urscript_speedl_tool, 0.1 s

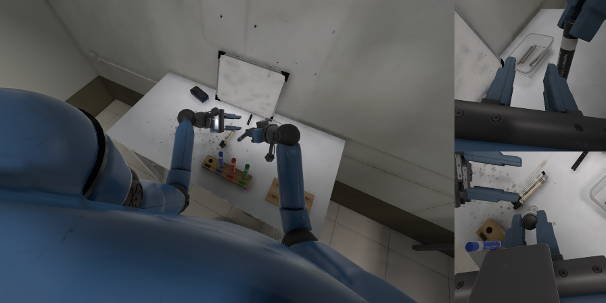R 100 632 447, -38 72 58, 90 14 41, 19. L 47 651 508, 93 33 16, 0 44 -90, 39. Base. Camera 1603, 0 87 49, 100 0 0

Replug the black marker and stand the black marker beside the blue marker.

speedl(in_tool([0.039, -0.192, 0.102, -0.05, -0.53, -0.30]), a=5) # right
rq_move(255) # right
speedl(in_tool([-0.120, -0.102, -0.159, 0.00, 0.00, 0.00]), a=5) # left
rq_move(150) # left
set_base([0.000, 0.000, 0.00])
